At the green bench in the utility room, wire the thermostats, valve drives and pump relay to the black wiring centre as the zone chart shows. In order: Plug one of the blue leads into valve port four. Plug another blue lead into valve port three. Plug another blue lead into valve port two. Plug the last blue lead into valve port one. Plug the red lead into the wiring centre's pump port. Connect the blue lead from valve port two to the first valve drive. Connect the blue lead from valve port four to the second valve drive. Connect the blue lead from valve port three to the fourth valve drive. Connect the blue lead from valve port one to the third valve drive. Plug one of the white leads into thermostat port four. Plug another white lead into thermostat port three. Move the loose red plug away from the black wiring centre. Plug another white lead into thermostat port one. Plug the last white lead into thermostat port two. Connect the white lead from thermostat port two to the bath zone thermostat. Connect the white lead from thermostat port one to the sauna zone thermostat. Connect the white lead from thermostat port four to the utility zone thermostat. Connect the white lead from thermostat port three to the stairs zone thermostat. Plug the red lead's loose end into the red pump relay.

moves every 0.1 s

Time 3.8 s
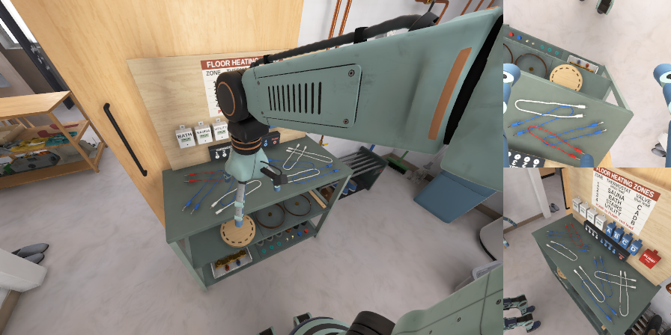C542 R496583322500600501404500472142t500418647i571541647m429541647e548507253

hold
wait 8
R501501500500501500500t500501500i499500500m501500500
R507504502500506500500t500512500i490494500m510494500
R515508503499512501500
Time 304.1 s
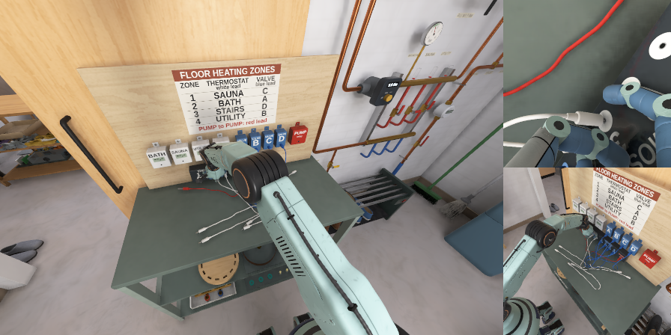C542 R453656410491592538477461589043t500528600i529510642m472512642e503564320

R504498496499500501500i490501496m505496496
R505497492499499500500i487499495m507495495
R505497489499499500500i494498498m504498499
R504496488499499500500i501499503m501501503
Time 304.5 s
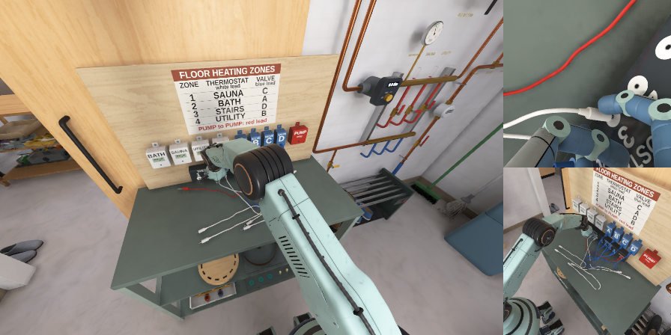C542 R455654406490592537476462589033t500529603i519511638m478508638e504559317

R504497490499498500500i500499503m504501503
R503498494i499500503m504501503
Ri499500503m503501503
Ri500501503m501501503
Ri501501503m499502503
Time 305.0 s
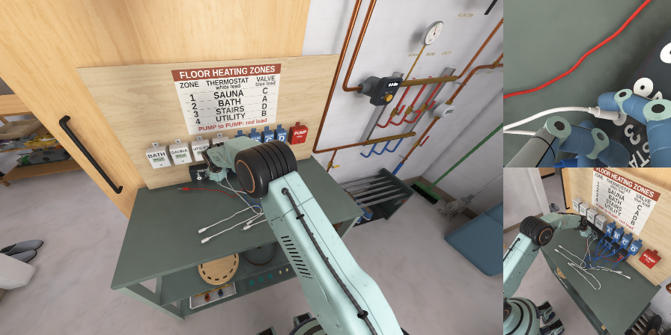C542 R456654403489593536474462589033t500529603i520511644m481511644e505556316

Ri493497501m507497501
Ri493496501m507496501
Ri492496501m507496501
Ri491495499m509495499
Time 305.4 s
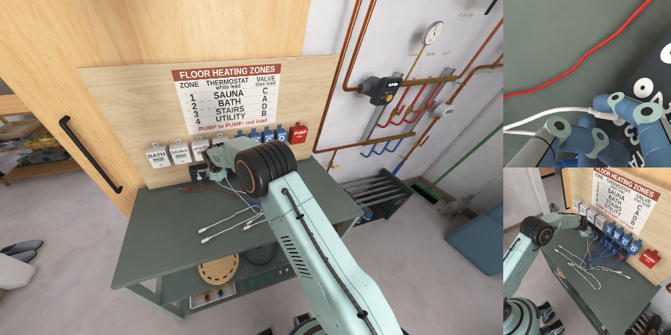C542 R456654403489593536474462589023t500529603i513507646m487507646e505556316

Ri490494497m510494497
Ri489494496m511494496
Ri489494495m511494495
Ri488495495m512494495
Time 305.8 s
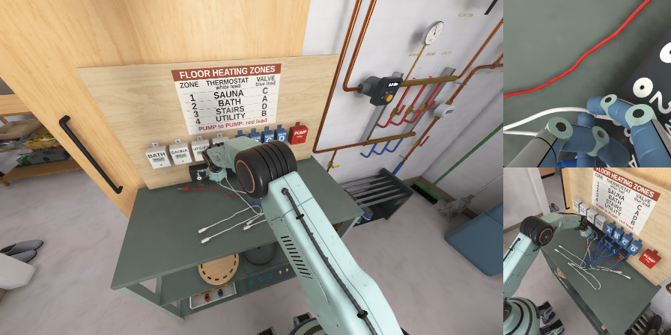C542 R456654403489593536474462589016t500529603i509503645m491504645e505556316

Rt500499498
R500500499t500499497m511496494
hold
hold
R499498500
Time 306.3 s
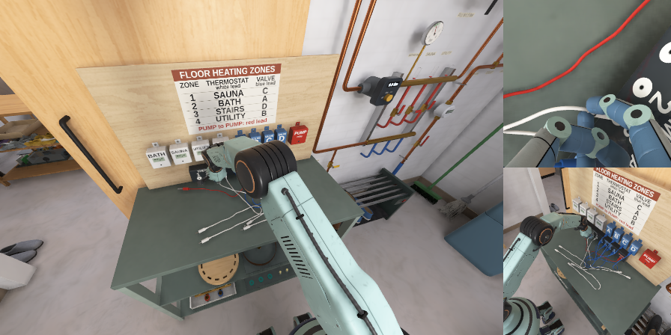C542 R456654403489593536474462589015t500528600i509503646m491503646e505556316

R499497500
R499496501
R498497503
R497499504
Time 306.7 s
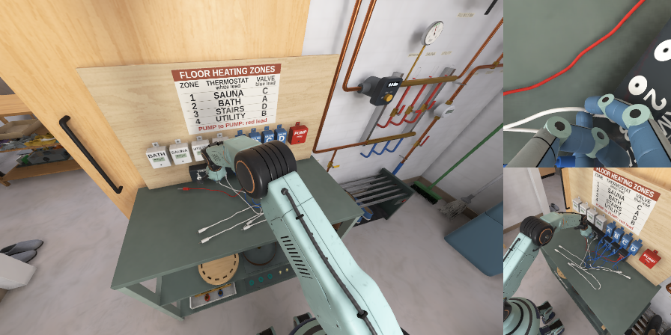C542 R455652404489593536474462589014t500527600i508501645m491501645e505556316

R497501505
R497502505
R498503506
R499502508
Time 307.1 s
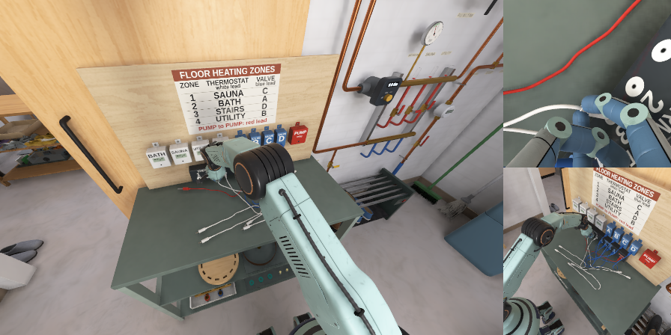C542 R455653406489593536474463589014t500528600i508497644m491497644e504559318

R500501509
R500499509
R499498509t500500501
R497498510t500501502i489507498
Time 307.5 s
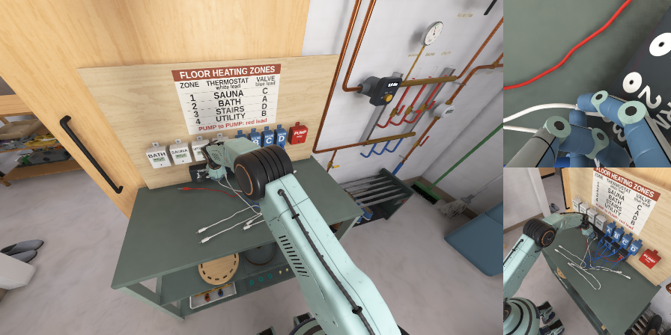C542 R455653408489593535474463589017t500528600i508492643m492493642e504560319

R496498510m510507498
R495500510i490510499m509509499
R494501511t500499498i489509498m511509498
R496502510m511508498
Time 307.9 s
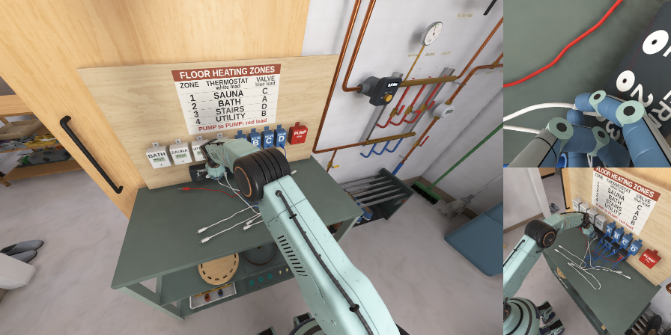C542 R453652410490593535474463589020t500528601i508490642m491490641e504563320

R498503507
R499502507
R499501507
hold
R499501507
hold
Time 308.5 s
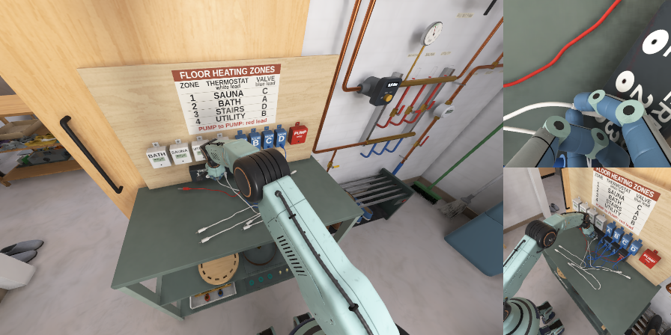C542 R454653410490593535474463589020t500527600i508489642m492489641e504563320

hold
R501501502
R502501496
R503501492
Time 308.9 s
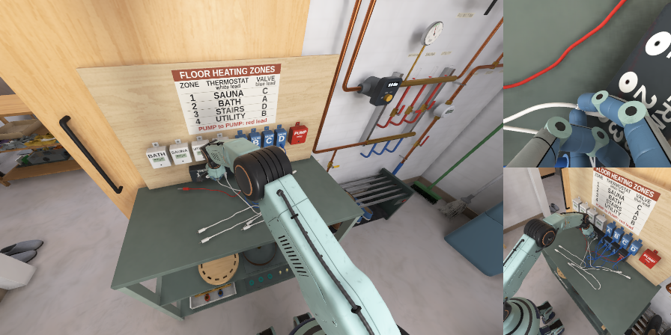C542 R454653408489593536474463589015t500527600i509495644m492495643e504561319

R503501491
R503501494m510502496
Ri488498494m511498494
R501500499m511495493
Rt500501501
Rt500501502i506504500m494504500
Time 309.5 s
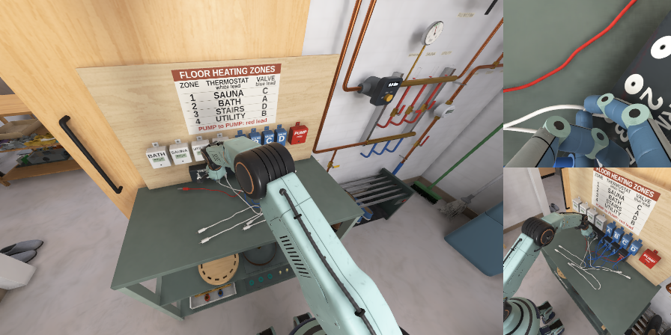C542 R455653406489593536474462589013t500527600i509500646m492501645e505558317

Ri507504500m493504500
Rm493505500
Rt500500498i507505499m493505499
Rt500499498i507507500m492507501
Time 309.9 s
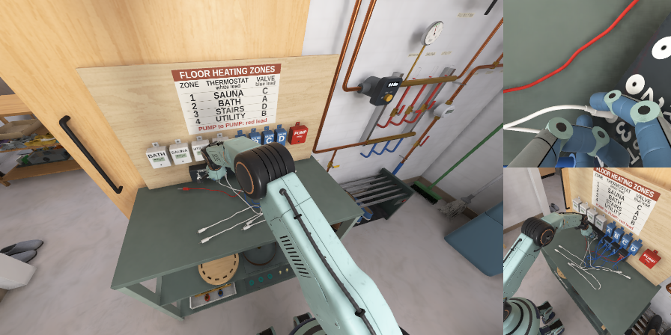C542 R455653406489593536474462589023t500528602i514504645m486505644e505558317

Ri507507501m493506502
Rm495505503
Ri502503501
Rt500500501
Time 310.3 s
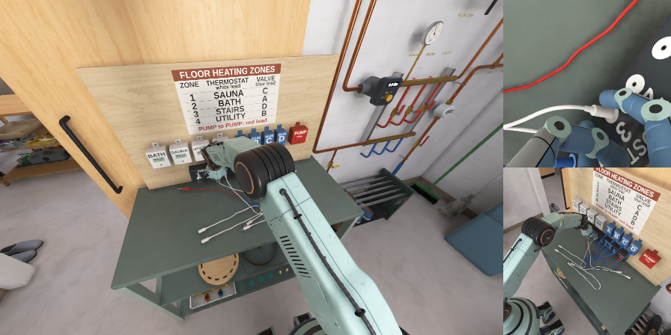C542 R455653406489593536474462589035t500527600i521511646m479512646e505558317

Rt500501501
Rt500501502i500501501
Rt500501502
hold
R500499500
R500493498
R501485495
R504480488
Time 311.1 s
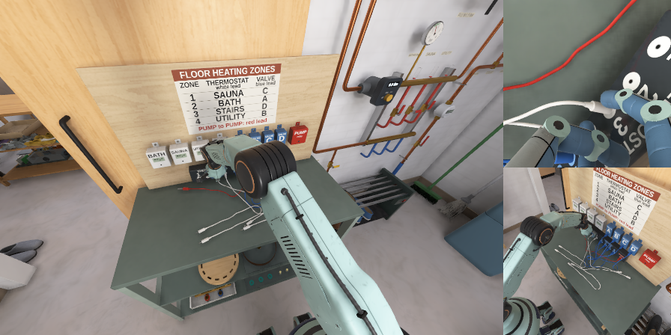C542 R455650404489593536474462589036t500529602i521513647m478512647e506555316

R506479480
R508482472
R510486467
R509490471
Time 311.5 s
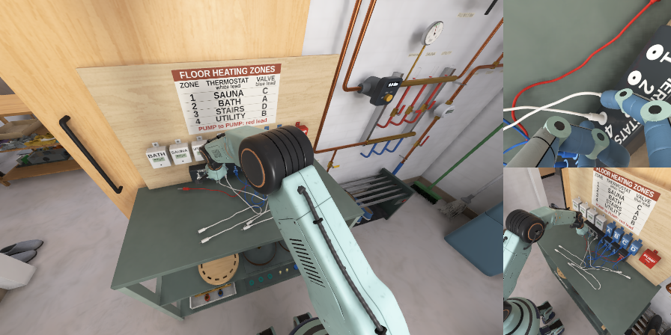C542 R458643395489592537474462589036t500529602i521513647m478512647e509542308

R506494479
R503497489
hold
hold
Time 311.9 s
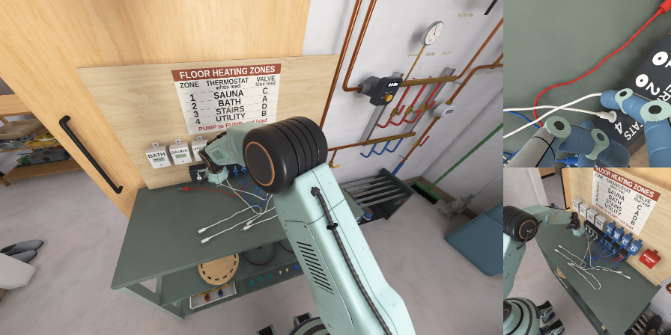C542 R460640387489593536474462589036t500529602i521513647m478512647e511538304

hold
hold
B500504500
B500509500
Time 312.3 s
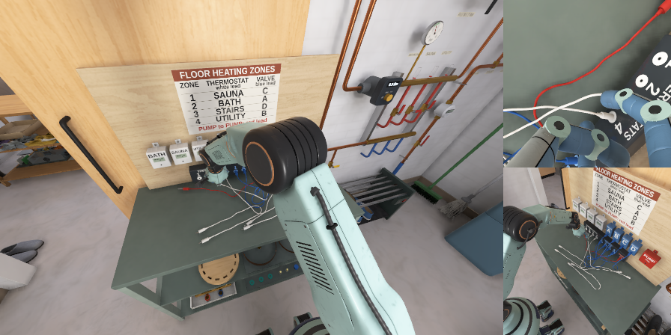C542 R460640387489593536474462589036t500529602i521513647m478512647e511538305

B500515500
B500521500
B500526500
B500530500
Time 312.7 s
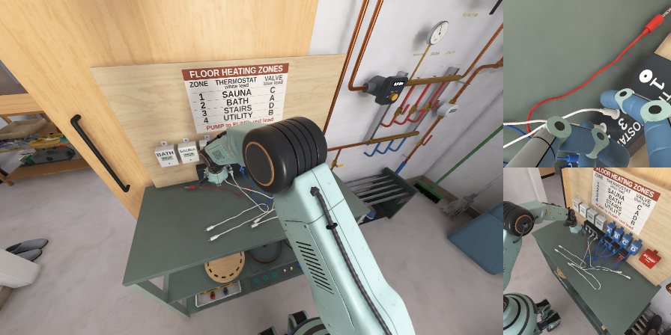C542 R460640388489593536474462589036t500529603i521513647m478512647e511538304

B500533500
B500535499
B500535499
B500535500
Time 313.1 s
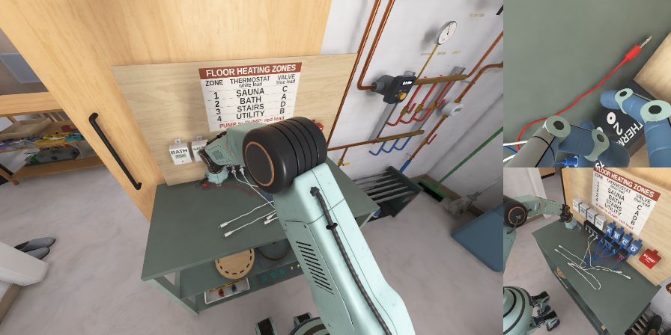C542 R460640388489593536474462589036t500529602i521513647m478512647e511538305

B500532500
B500530500
B500525500
B500521500
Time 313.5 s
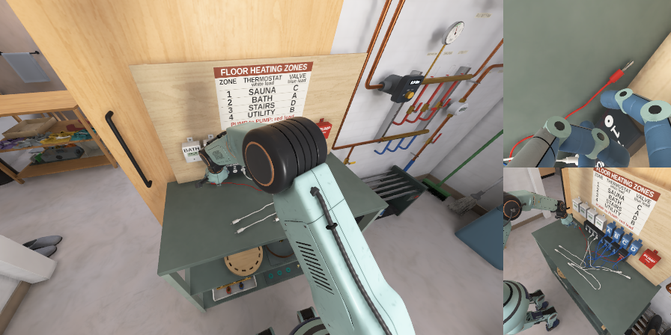C542 R460640388489593536474462589036t500529602i521513647m478512647e512538305

B500515500
B500509500
hold
hold
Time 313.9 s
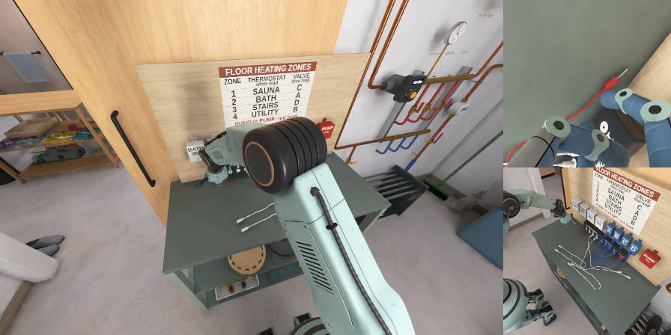C542 R460640388489593536474462589036t500529602i521513647m478512647e511538305

R497505504501502500500t500496505i499499497m501500497
R491511509503504501500t500471523i500500489m500500489
R485519516505507501500t500451529
R482524522507509501500t500459522i499499489m501500489
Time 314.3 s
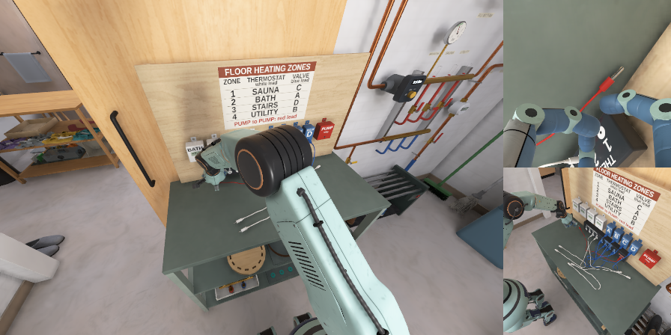C542 R456646393491591541482458589019t500495628i520512637m480511637e507543307

R481526529509510501500t500477510m501500495
R482525534510511502500t500490504
R484522538510512501500t500495502i500500499
R488517536509511501500t500497500
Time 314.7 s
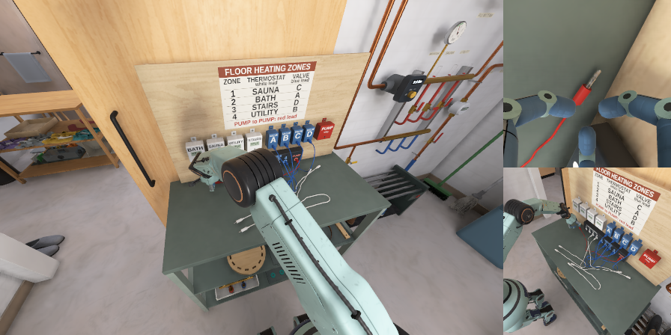C542 R450655406497585552495448585027t500479634i519511632m481511633e499560314

R492512528507508501500t500499499
R495508519506505500500
R497503510
hold
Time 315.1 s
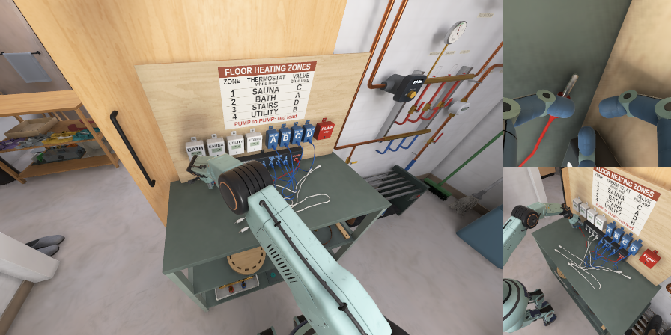C542 R447659415502581558502442581028t500478633i519511632m481511633e495571317

R500500501
hold
hold
Rm500501499
Rt500509505
